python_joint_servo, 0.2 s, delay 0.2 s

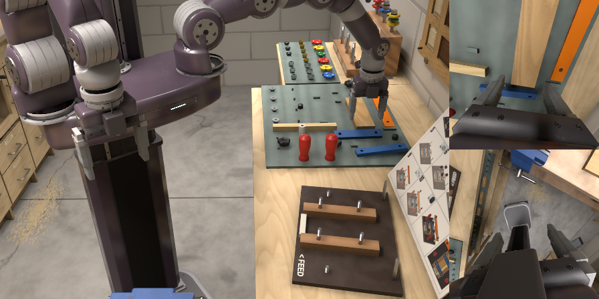R joints -11 -1 17 127 0 37 11, 321 -138 1162, 0 0 -100, 0 -100 0, 94. L joints 78 71 8 61 0 40 -112, 171 694 922, 0 0 -100, 56 83 0, 78. Torso joints 858. Base. Camera 1030 -325 1630, -73 43 -54, 53 85 -4
right.servo_j([-0.185, -0.012, 0.298, 2.219, 0.000, 0.637, 0.185])
right.gripper.move(0.094)
left.servo_j([1.354, 1.241, 0.133, 1.059, -0.002, 0.706, -1.952])
left.gripper.move(0.078)
torso.move(0.858)
base.move(0.000, 0.000, 0.000)

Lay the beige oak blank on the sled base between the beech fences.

right.servo_j([-0.184, -0.012, 0.298, 2.219, 0.000, 0.637, 0.183])
left.servo_j([1.354, 1.331, 0.133, 0.991, -0.003, 0.682, -1.950])
